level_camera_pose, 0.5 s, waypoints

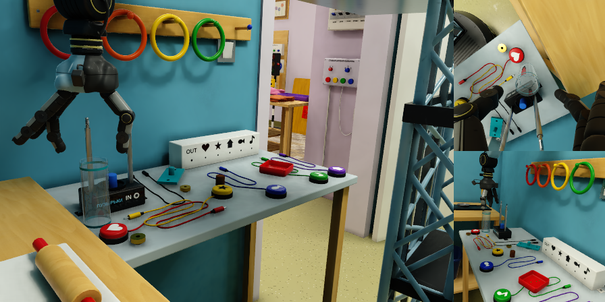R -273 183 749, -2 100 0, -99 -2 -11, 100, tips 0 -63 176, 30 125 157, 0 60 178, -30 122 159. Camera 370, 1 25 97, 100 -3 0
R432546437498600500401498489100t500500500i500500500m500500500r500500500

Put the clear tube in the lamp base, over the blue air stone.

R432549437498600500401498489096t500505500m500497500r500502499
